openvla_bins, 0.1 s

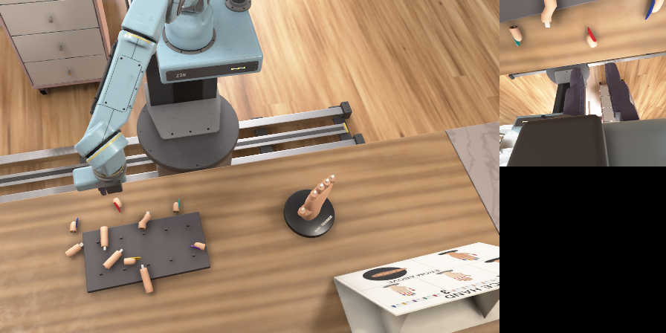R -306 48 1081, -10 47 88, -96 19 -21, 24. Base. Camera 1129, 10 -49 -87

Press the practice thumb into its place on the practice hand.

127 134 130 128 127 128 86 128 128 128
